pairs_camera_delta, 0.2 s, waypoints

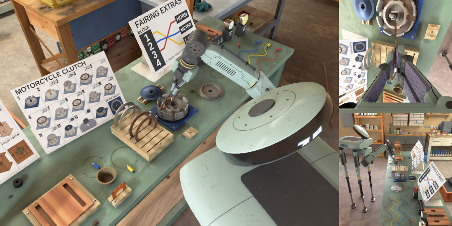R 24 -100 1182, -28 55 79, 76 63 -17, 3. Base. Camera 1837, -1 -70 -72

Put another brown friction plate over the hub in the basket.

position x=+16 y=-2 z=+17 rotation rx=+6.9 ry=-11.5 rz=+5.4 grip=-3 | base forward=+0 left=+0 turn_left=+0.0
